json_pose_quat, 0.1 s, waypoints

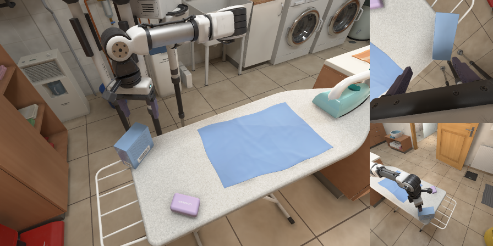R 326 -471 1061, 1 0 -100, -98 -21 -1, 89. Camera 664 -823 1469, -33 62 -71, 92 38 -9
{"arm": {"position": [0.326, -0.471, 1.061], "rotation": [0.004, -0.778, 0.629, -0.005], "gripper": 0.089}}

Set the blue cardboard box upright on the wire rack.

{"arm": {"position": [0.294, -0.519, 1.020], "rotation": [0.000, -0.682, 0.732, -0.006]}}
